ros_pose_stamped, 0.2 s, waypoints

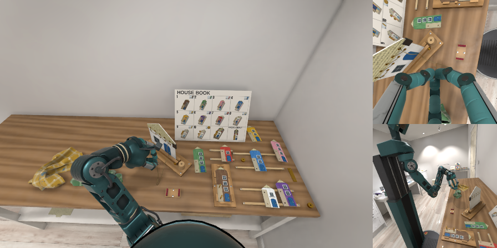R 420 135 231, 31 -34 -89, -83 36 -43, 0, tips 0 -9 153, 7 4 152, -6 4 151. Base. Camera 110 2 755, 69 2 -72, 2 -100 0
pose: {position: {x: 0.4198, y: 0.1352, z: 0.2312}, orientation: {x: -0.515, y: 0.823, z: -0.235, w: 0.044}}
gripper: {position: 0.0000}
thumb: {thumb_x: 0.0000, thumb_y: -0.0086, thumb_z: 0.1526}
index: {index_x: 0.0071, index_y: 0.0041, index_z: 0.1516}
middle: {middle_x: -0.0063, middle_y: 0.0036, middle_z: 0.1513}
base: {forward: 0.0000, left: 0.0000, turn_left: 0.000}

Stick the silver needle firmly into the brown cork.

pose: {position: {x: 0.4506, y: 0.0925, z: 0.1978}, orientation: {x: -0.507, y: 0.843, z: -0.176, w: 0.024}}
thumb: {thumb_x: 0.0000, thumb_y: -0.0035, thumb_z: 0.1506}
index: {index_x: -0.0012, index_y: -0.0005, index_z: 0.1471}
middle: {middle_x: 0.0018, middle_y: -0.0009, middle_z: 0.1468}
